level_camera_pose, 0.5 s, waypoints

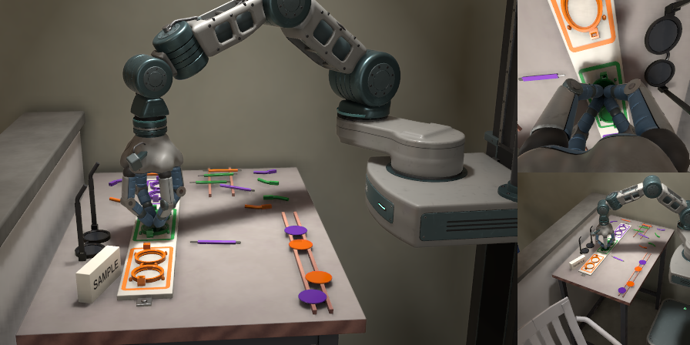R -193 459 1156, 0 100 0, -60 0 80, 7, tips 0 -14 155, 13 0 155, 0 12 155, -13 0 155. Base. Camera 494, 0 31 95, 100 0 0
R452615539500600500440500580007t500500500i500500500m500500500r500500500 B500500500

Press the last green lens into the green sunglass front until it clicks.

R452615539500600500440500580005t500501500i498500499m500497500r502500500
